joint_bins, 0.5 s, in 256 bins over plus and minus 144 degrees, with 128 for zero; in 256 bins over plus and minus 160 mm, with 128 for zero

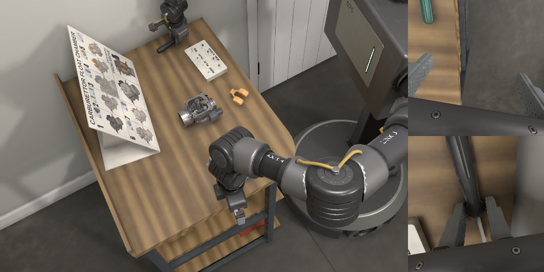R joints 97 45 -123 79 -66 -5 -77, 577 -494 798, 10 -24 -97, 37 -89 26, 27. L joints 108 29 -115 93 -73 15 153, 563 252 909, 0 0 -100, 0 100 0, 110. Torso joints 674. Base. Camera 623 654 1989, -3 -50 -86, -96 26 -12

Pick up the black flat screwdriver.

130 128 128 129 126 128 128 0 128 128 128 128 128 128 128 255 128 128 128 128
